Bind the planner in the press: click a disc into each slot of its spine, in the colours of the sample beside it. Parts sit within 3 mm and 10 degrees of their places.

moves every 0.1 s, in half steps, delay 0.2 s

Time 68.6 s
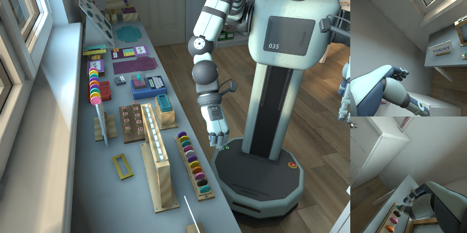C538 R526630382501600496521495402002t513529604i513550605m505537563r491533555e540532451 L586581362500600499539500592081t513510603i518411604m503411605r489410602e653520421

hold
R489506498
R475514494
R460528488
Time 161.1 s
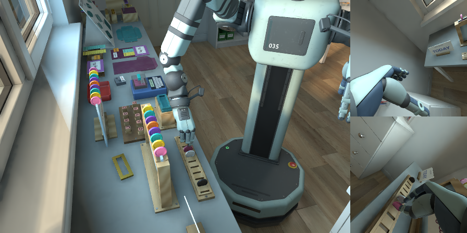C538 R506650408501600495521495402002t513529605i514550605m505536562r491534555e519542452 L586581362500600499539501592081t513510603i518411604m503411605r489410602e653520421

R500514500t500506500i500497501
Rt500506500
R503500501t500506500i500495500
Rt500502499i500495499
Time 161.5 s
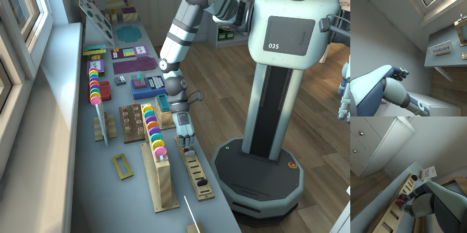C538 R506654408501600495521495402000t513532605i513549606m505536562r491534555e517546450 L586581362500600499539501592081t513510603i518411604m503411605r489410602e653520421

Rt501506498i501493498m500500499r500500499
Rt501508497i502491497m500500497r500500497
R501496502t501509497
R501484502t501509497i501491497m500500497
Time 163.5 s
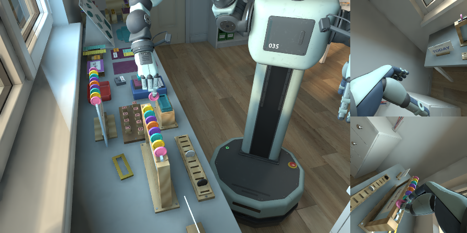C538 R479607415502600495521495402000t512534605i513547606m505538555r491535549e516522476 L585581362500600499539501592081t513510603i518411604m503411605r489410602e653520421

hold
R504498501
hold
hold
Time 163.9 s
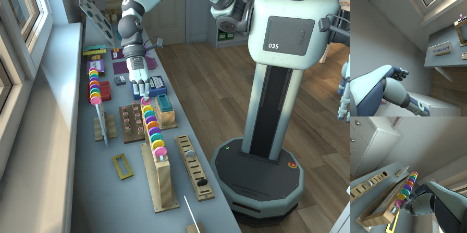C538 R475609414501600495521495402000t512534605i513547606m505538555r491535549e511526475 L586581362500600499539501592081t513510603i518411604m503411605r489410602e653520421

hold
hold
R502498499
hold
R503498501
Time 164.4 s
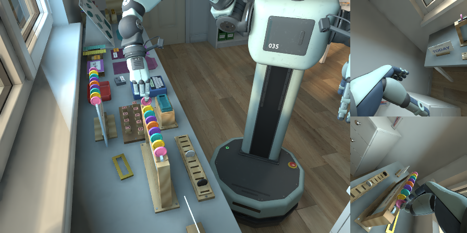C538 R475609414501600495521495402000t512534605i513547606m505538555r491535549e511526475 L586581362500600499539501592081t513510603i518411604m503411605r489410602e653520421

hold
hold
R501500504496504499500
R502504506491508499500
R501510504491506499500
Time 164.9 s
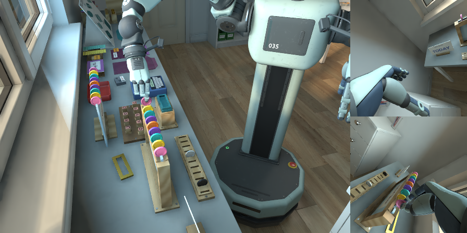C538 R475609414501600495520494402000t512534605i513547606m505538555r491535549e511526475 L586581362500600499539501592081t513510603i518411604m503411605r489410602e653520421

R501512502
R503514501
R503510501
hold
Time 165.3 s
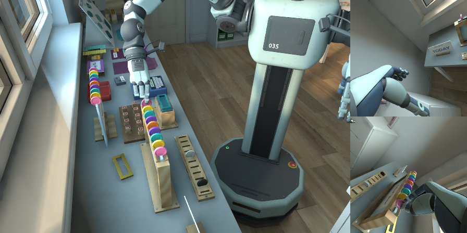C538 R475612414502599490517490402000t512534605i513547606m505538555r491535549e510527476 L586581362500600499539501592081t513510603i518411604m503411605r489410602e653520421

R503500501
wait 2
Rt501507498i501494498r500501499
Rt500502499i500498499r500500499
Rt500499500i500501500r500499500
Rr500499501
Rt500499500i500501500r500500501
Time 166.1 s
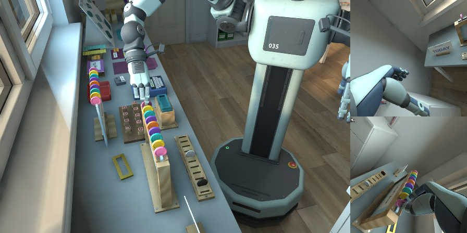C538 R475613414502599490517490402000t512533605i513547606m505538555r491535548e510527475 L586581362500600499539501592081t513510603i518411604m503411605r489410602e653520421

Rt500499500i500501500
Rt500497500i499503500
Rt500494500i499505500m500500502r500500502
Rt500495500i499504500m500499503r500499504
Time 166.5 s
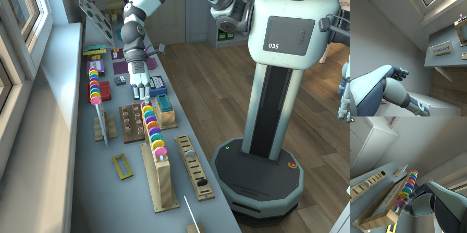C538 R475613414502599490517490402000t512532605i513549606m505538555r491535549e510527475 L586581362500600499539501592081t513510603i518411604m503411605r489410602e653520421

Ri500502500r500499504
Ri500500499m500498504r500499504
hold
Rm500499503r500500502
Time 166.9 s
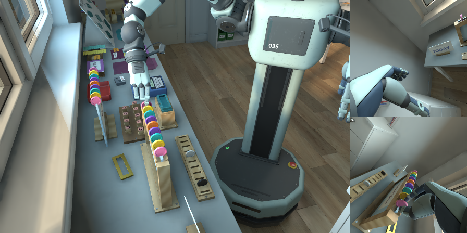C538 R475613414502599490517490402006t512527605i513552606m505537557r491534553e510527475 L586581362500600499539501592081t513510603i518411604m503411605r489410602e653520421

R503488501m500500502
R503480501t501499499i500502500
R503476497503498501500t501495499i500505500m500501501
R505478490505496502500t501494500i500506501m500501501
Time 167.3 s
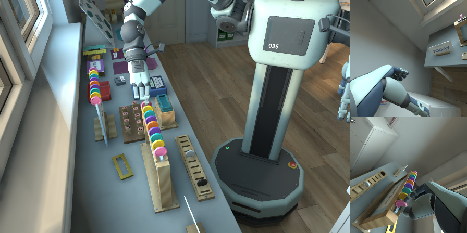C538 R475612414502599490517490402005t512526605i513552605m505536561r491534555e510527476 L585581362500600499539501592081t513510603i518411604m503411605r489410602e653520421

R510488480507494502500t500495500i500505500
R512498475506496500500
R509502482504498501500
hold
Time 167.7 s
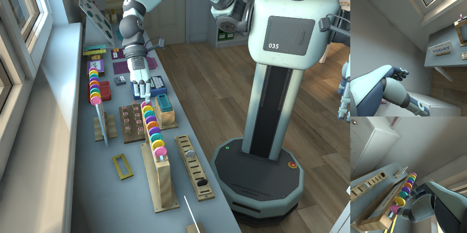C538 R476609411501600494520494402013t513521604i513558605m505537562r491534555e512526475 L586581362500600499539501592081t513510603i518411604m503411605r489410602e653520421

hold
hold
hold
R501504502
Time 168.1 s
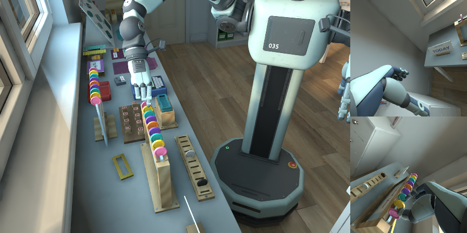C538 R477609410501600495521495402014t513521604i513558605m505537562r491534555e512527473 L586581362500600499539501592081t513510603i518411604m503411605r489410602e653520421

R501512502
R499516504
R500518506
R500518506
